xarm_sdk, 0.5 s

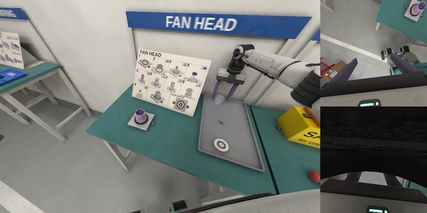R 588 -468 848, 0 0 -100, -57 -82 0, 68. L 304 356 1085, 0 0 -100, 0 -100 0, 128. Base. Head -10 45. Camera 150 -14 1272, 70 -12 -71, -17 -99 0
right.set_servo_cartesian([587.8, -468.2, 848.3, 179.9, 0.0, -34.8])
right.set_gripper_position(449)
left.set_servo_cartesian([303.8, 356.4, 1084.6, -180.0, 0.0, 0.0])
left.set_gripper_position(850)
base.move(0.0, 0.0, 0.0)
head.move(-9.9, 45.0)

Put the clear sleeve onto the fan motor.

right.set_servo_cartesian([587.8, -468.2, 841.3, 179.9, -0.1, -34.8])
right.set_gripper_position(290)
left.set_servo_cartesian([303.8, 356.3, 1084.8, -180.0, 0.0, 0.0])
